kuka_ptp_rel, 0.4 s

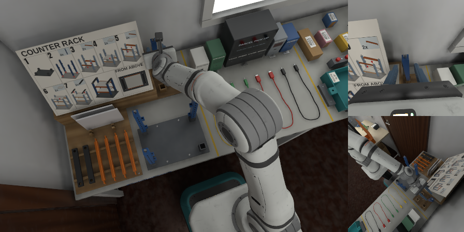R joints -15 31 105 64 -17 128, 744 120 1070, 80 -6 -60, -7 -100 0, 44. Torso joints 553. Camera 206 235 1894, 30 -10 -95, -35 -94 -1

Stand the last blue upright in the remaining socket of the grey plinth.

PTP_REL {A1 0.67, A2 3.43, A3 -3.43, A4 -1.08, A5 0.43, A6 0.63}
